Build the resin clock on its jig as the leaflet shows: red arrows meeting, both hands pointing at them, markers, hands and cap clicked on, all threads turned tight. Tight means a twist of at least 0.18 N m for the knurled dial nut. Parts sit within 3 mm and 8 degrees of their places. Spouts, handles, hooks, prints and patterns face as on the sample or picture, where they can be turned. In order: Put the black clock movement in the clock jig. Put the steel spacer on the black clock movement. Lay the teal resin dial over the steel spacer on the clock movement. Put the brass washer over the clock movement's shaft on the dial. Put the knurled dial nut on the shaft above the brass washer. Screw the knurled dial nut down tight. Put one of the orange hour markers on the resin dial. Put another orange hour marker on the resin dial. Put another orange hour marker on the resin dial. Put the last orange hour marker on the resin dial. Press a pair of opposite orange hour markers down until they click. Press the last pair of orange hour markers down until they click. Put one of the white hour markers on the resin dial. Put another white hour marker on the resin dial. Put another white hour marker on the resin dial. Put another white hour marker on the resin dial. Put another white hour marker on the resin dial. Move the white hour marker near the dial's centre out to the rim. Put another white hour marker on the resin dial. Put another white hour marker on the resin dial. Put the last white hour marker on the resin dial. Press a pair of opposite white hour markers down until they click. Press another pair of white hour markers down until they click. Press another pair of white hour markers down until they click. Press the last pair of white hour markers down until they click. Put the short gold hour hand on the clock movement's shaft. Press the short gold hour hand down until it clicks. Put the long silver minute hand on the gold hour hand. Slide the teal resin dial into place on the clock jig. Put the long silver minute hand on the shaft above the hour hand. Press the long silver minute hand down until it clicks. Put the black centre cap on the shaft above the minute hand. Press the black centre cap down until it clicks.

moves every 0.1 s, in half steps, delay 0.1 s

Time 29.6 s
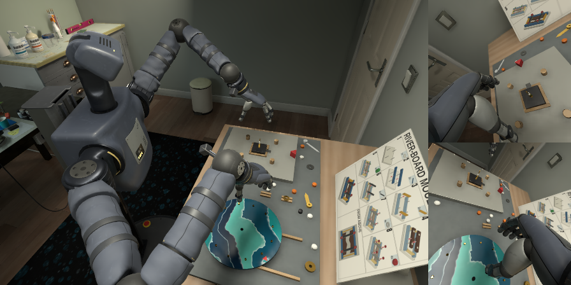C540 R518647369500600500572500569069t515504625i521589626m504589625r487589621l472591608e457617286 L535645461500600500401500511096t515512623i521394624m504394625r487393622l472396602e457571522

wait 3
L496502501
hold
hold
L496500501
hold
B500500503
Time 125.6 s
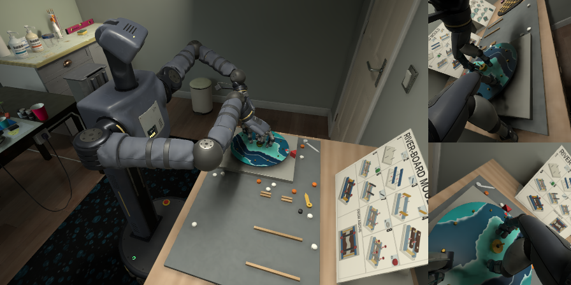C540 R539667448500600500595500468070t515505625i524590626m507589626r490540561l478540556e485619381 L524670485503599490479510597096t515512623i524395625m506392625r490460566l479461560e466609573

Rt500483498r500500502l500500502
Ri500508498r500500502
Rr500500502
Rt500499500r500500502l501500501 Lm499504502
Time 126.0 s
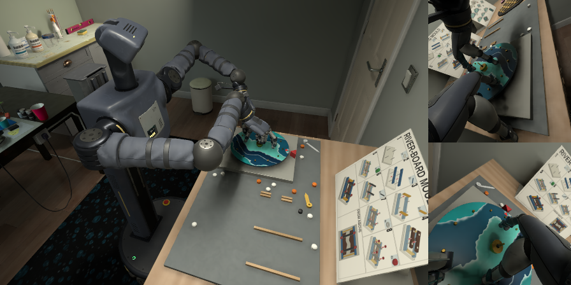C540 R539667448500600500595500468096t515488623i524604624m507606626r490540563l478540558e485619381 L524669485503599490479511597096t515512623i524395625m506393625r490460566l479461560e466609573

Ri500501500r500500502l501500501
Lm499505501
Rr500500501l500500501
hold
hold
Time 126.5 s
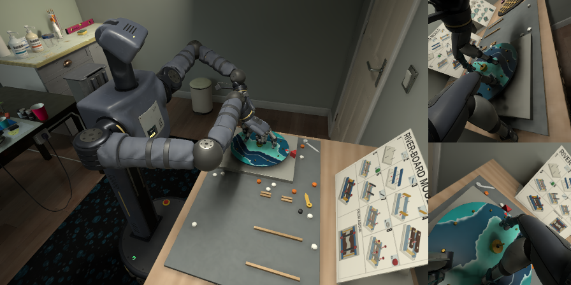C540 R539667448500600500595500468096t515488623i524606624m507606626r490540566l478540559e485619381 L524670485503599490479511597096t515512623i524395625m506393625r490460566l479461560e466609573

hold
R498502499500494500500
R498502499500480500500e498496480
R498502499501470498500 Lm500505502
R498500499501466498500
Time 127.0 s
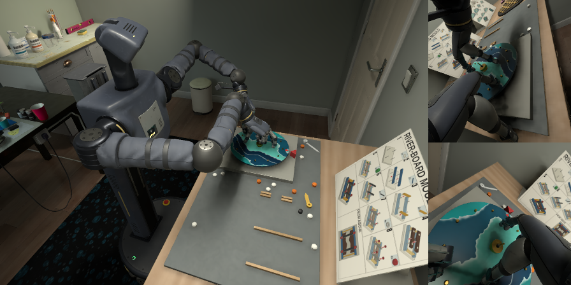C540 R539666448501600500598499480096t515488623i524606624m507606626r490540566l478540559e485618377 L524669485503599490479510597096t515512623i524395625m506393625r490460566l479461560e467609573

R500502500502464501500 Lm500506502
R502502501502464501500
R502502501500466500500
R504502501501466498500
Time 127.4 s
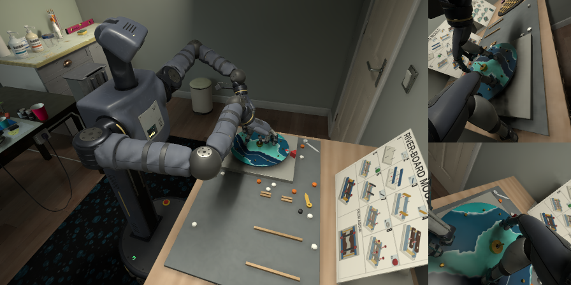C540 R539667448500600500600500506096t515488623i524606624m507606626r490540566l478540559e484619371 L524669485503599490479511597096t515512623i524395625m507393625r490460566l479461560e467609573

R505500504501470496500
R506502502501484496500
R504502501501496496500
R504502501 Lm499506501
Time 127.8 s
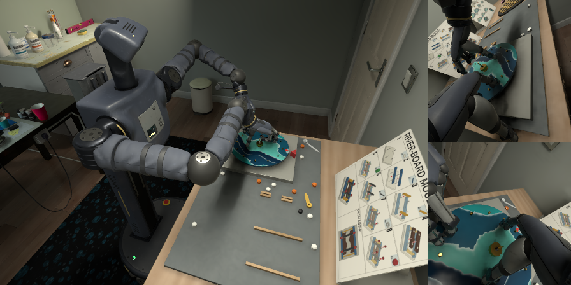C540 R540666449503600501598497519096t515488623i524606624m507606626r490540566l478540559e483620368 L524669485503599490479511597096t515512623i524395625m506393625r490460566l479461560e467609573

R504502501499500496500
R506500502499500496500e500496500
R506500502501500496500
R505500504501500496500
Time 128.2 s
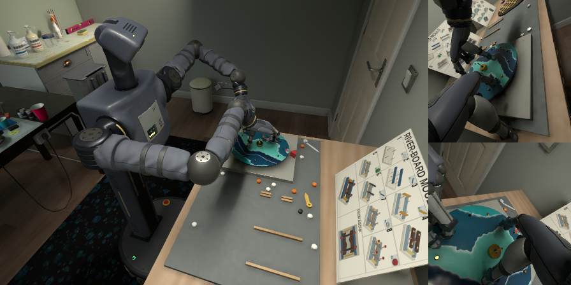C540 R542666449506600501598494519096t515488623i524606624m507606626r490540566l478540559e483619368 L524669485503599490479511597096t515512623i524395625m506393625r490460566l479461560e467609573

R504502501 Lm500506501
R504500501501500496500
R506500502
hold
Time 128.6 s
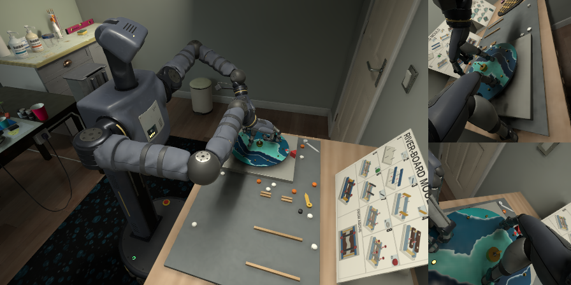C540 R543666449508600502598491519096t515488623i524606624m507606626r490540566l478540559e483619368 L524670485503599490479510597096t515512623i524395625m506393625r490460566l479461560e467609573

R503502503
R505502504
R506500502 Lm500506502
R506500502
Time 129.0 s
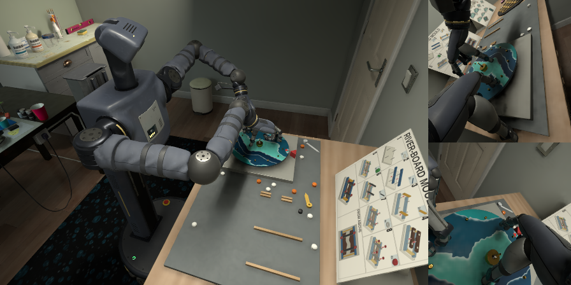C540 R544666449508600502598492519096t515488623i524606624m507606626r490540566l478540559e483619369 L524670485503599490479510597096t515512623i524395625m506393625r490460566l479461560e467609573

R506500502
R505502504
R506502502
R508506502
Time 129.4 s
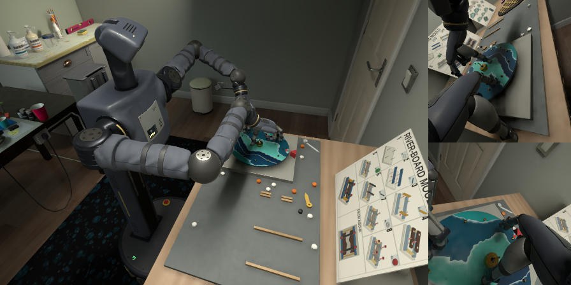C540 R546666450508600502598492519096t515488623i524606624m507606626r490540566l478540559e484619370 L524669485503599490479511597096t515512623i524395625m506393625r490460566l479461560e467609573

R508506502 Lm499507502
hold
hold
hold
R506504502499502497500
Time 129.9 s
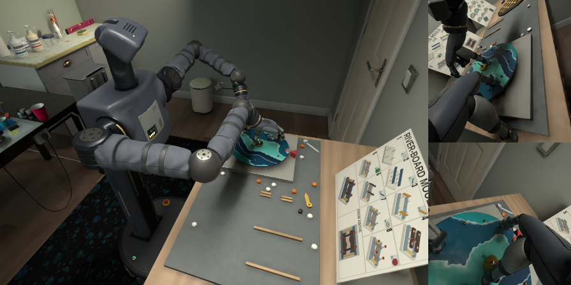C540 R547666450508600502598491519096t515488623i524606624m507606626r490540566l478540559e484619371 L524669485503599490479511597096t515512623i524395625m506394625r490460566l479461560e467609573

R513504504
R514504515
R515504526
R521502528
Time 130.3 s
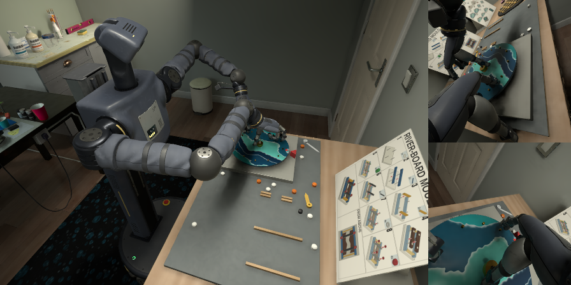C540 R549666452509600501598491519096t514484621i524606624m507606626r490540566l478540559e484620373 L524669485503599490479511597096t515512623i524395625m506394626r490460566l479461560e467609573

R527502519t501506502 Lm500506501
R531502502t500507503
R530502486t498508503
R523502474 Lm500508501
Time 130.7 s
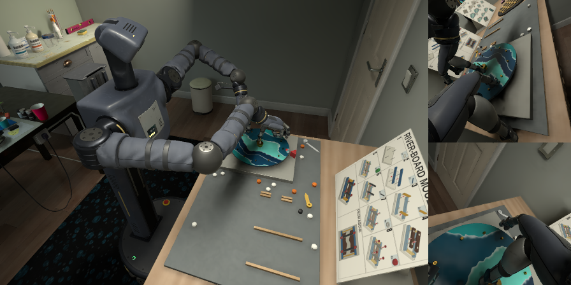C540 R555666454509600502598491518096t521487623i524606624m507606626r490540566l478540559e485620379 L524670485503599490479511597096t515512623i524395625m506393625r490460566l479461560e467609573

R510504468t493505501e498498480
R497504463t490502500
R483502469500498500500t492498499
R472502483t493494498
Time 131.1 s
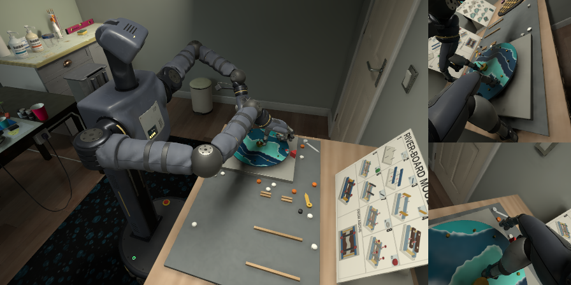C540 R556666448509600501598491518094t514497625i524606624m507606626r490540566l478540559e484619373 L524670485503599490479511597096t515512623i524395625m506393625r490460566l479461560e466609573

R465502497t496491497
R467502512t500491497 Lm500507502
R475502526t503491497
R487502534t506493498
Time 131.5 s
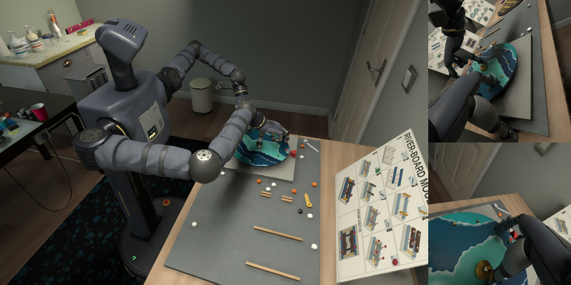C540 R550667449509600502598491519096t507488622i524606624m507606626r490540566l478540559e484620371 L524669485503599490479510597096t515512623i524395625m506394625r490460566l479461560e467609573

R501502536
R515500530t507500501
R527500519t505503502
R530502503t504506503 Lm500507502
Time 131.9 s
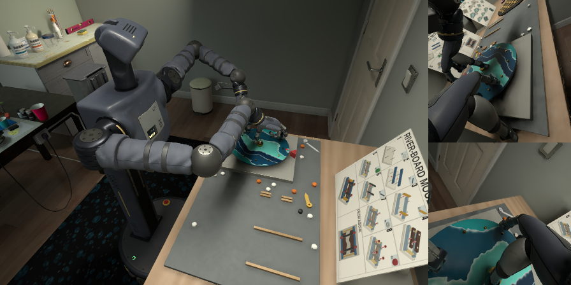C540 R552667455509600502598491519096t515479619i524606624m507606626r490540566l478540559e485620377 L524669485503599490478511597096t515512623i524395625m506393625r490460566l479461560e466609573

R530502491t502509503
R523502476t498510503
R513502466t494510503
R500504462t490508502e497496472
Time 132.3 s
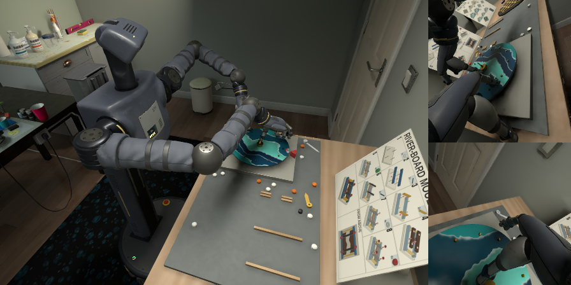C540 R557666452509600502598491518096t527488622i524606624m507606626r490540566l478540559e485620377 L524670485503599490478511597096t515512623i524395625m506392625r490460566l479461560e466609573

R486504464t486505502e494500467 Lm500509502
R473506474t484497499e493506468 Lm500509502
R465504491t489491497e496504480 Lm500509502
R465504510t495487496
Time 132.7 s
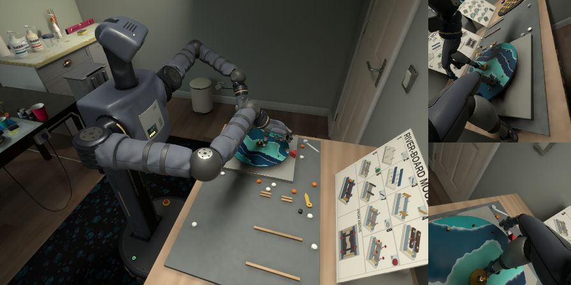C540 R553667447509600502598490518093t510498625i524606624m507606626r490540566l478540559e484619371 L524669485503599490479511597096t515512623i524395625m507394626r490460566l479461560e467608573

R473502525t499487496 Lm500508501
R485502535t503489497
R498502537t508492498 Lm500507501
R514500530t509497500
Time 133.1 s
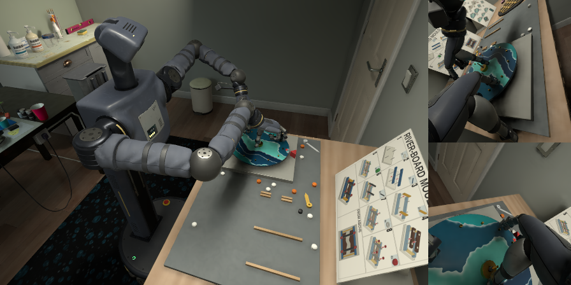C540 R550667452509600501598491519096t506482620i524606624m507606626r490540566l478540559e484620374 L524669485503599490478511597096t515512623i524395625m506395625r490460566l479461560e467609573

R523502520t507502501 Lm500506501
R530502505t503507503
R532502493t499511504
R526500477t497514505
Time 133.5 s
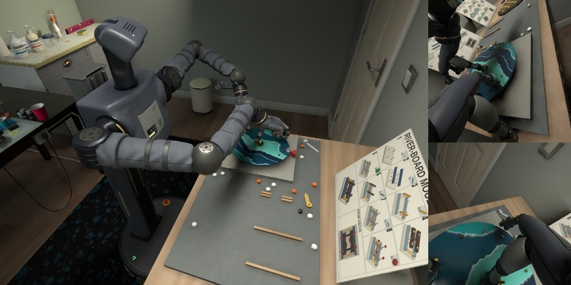C540 R555667455509600502598491519096t520479619i524606624m507606626r490540566l478540559e485620379 L524669485503599490478510597096t515512623i524395625m506394625r490460566l479461560e467609573

R515502465t495514505 Lm500507502
R500502460t494510503
R488504460t491506501
R476506471t491498499e495498469
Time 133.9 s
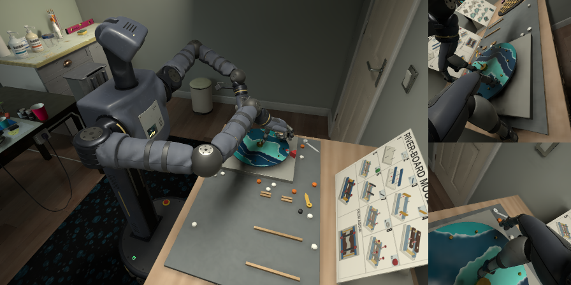C540 R556666450509600502598491518093t523498626i524606624m507606626r490540566l478540559e485620376 L524669485503599490478511597096t515512623i524395625m506394625r490460566l479461560e466609573

R466504489t491491497
R465504510t493485495
R471504526t497482494 Lm500504501
R482504536t503484495
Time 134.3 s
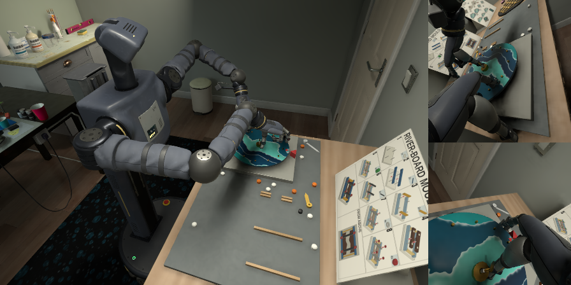C540 R551666448510600501598490518094t506497624i524606624m507606626r490540566l478540559e484619370 L524669485503599490479511597096t515512623i524395625m506396626r490460566l479461560e467609573

R494502538t508490497 Lm500502501
R507502536t512495499
R517502533t516498501 Lm500500501
R522502524t518500503 L495512509m500499501
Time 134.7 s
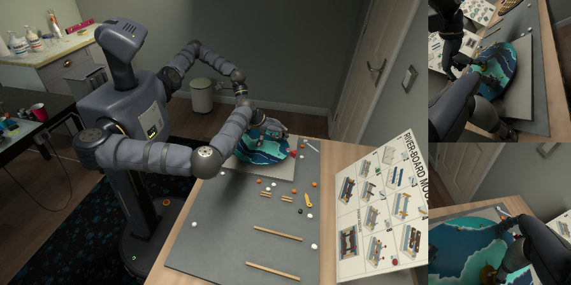C540 R552666452509600501598491520096t498482616i524606624m507606626r490540566l478540559e485620374 L524669485503599490478510597096t515512623i524395625m506398626r490460566l479461560e467609573

R525504512t521502505 Lm500497501
R521504499t523505506 Lm501497501
R513504485t524508508 Lm501497501
R500504479t523511508 L497512503
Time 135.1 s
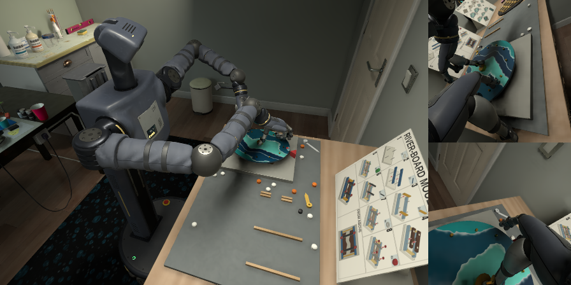C540 R556666450508600501597491521096t508471612i524606624m507606626r490540566l478540559e485620376 L524669485503599490478510597096t515512623i524395625m506395626r490460566l479461560e466608573

R489504482t519511507 L497512503503502503500m501498500
R478506489t515510506e496500480 Lm501498500
R471504499 L497512503m501497500
R470502514t509505502
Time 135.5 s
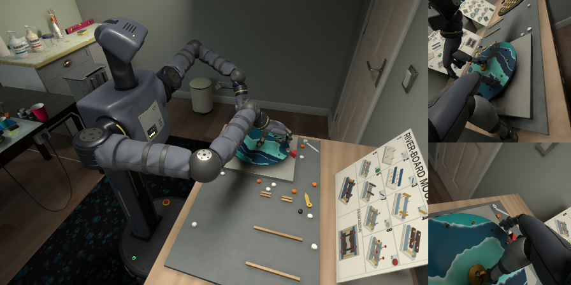C540 R553667447509600501598491520096t518481619i524606624m507606626r490540566l478540559e484620370 L524669485503599490478511597096t515512623i524395625m507394626r490460566l479461560e466608573

R471502524t508501500
R469502524t508500500
R469502517t509499500
R477502512 Lm499501500
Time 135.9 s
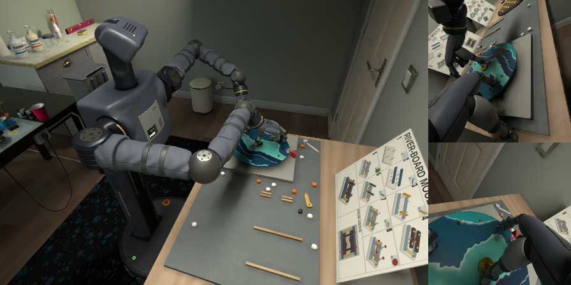C540 R548667449509600502598491520096t522483620i524606624m507606626r490540566l478540559e484620370 L524670485503599490479510597096t515512623i524395625m507391625r490460566l479461560e467608573

Rt494503502
Rt491505503 Lm499504501
Rt492504502 Lm499505501
Rt496502501
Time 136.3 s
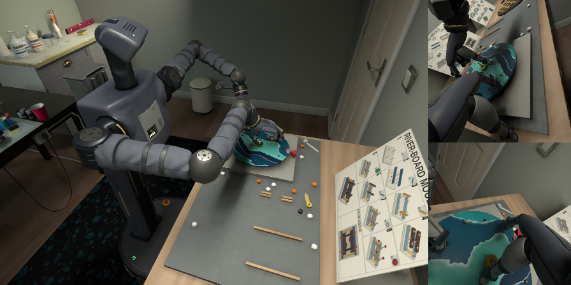C540 R547667450509600502598491519096t517487623i524606624m507606626r490540566l478540559e484620370 L524670485503599490479510597096t515512623i524395625m506390625r490460566l479461560e467609573

Lm499505501
R498502499500492500500t499510501i500488501m500492499 Lm500506502
R494502498500480500500t499512501i500484501m500488499 Lm500507502
R490500499499470502500t499513501i500486501m500488500 Li501498499
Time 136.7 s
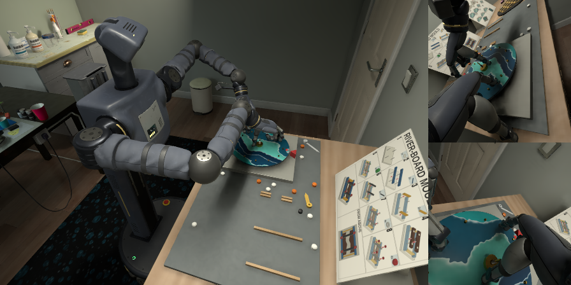C540 R546667450509600502596491525086t515496624i524595625m507599625r490540566l478540559e483620369 L524670485503599490479510597096t515512623i523395625m506391625r490460566l479461560e467609573

R489498503499466502500t500512500i500488500m500487500 Lm499508502
R490496505500466500500t499498500i500488500m500487500e495496482 Li500499500
R490498505500466500500i500489500m500488500 Li500498499m499508502
R491500503500466500500i500490500m500488500 Li500497499m500509502
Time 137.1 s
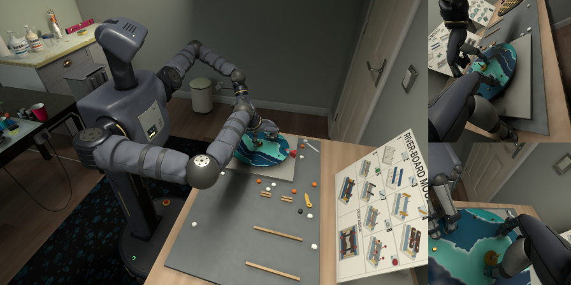C540 R544666451508600504587491549068t515499624i524580626m506583625r490540566l478540559e482619365 L524670485503599490479511597096t515512623i524395625m506391625r490460566l479461560e467609573

R491502503502466501500i500495500m500490500 Li500499500m500509502
R489504503502466501500i500496500m500495500
R489504501500466500500t500502500i500499500m500501500 Lm500510502
R489502501500466500500t500510501i500495499m500498499r500500499l501500499
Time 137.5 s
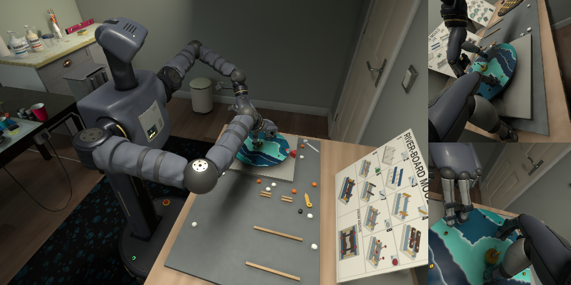C540 R542666451506600506572491569062t515497624i524574626m506575625r490540566l478540559e481621362 L524670485503599490479511597096t515512623i524394624m506392625r490460566l479461560e467609573

R491502501499466502500t500503500i500499500m500498500r500500501l501499500
R492504499497466503500t500509500r500500501
R490504499495466503500t500509500r500500501 Lm500510501
R490504499497466501500t500511500 Lm500511501
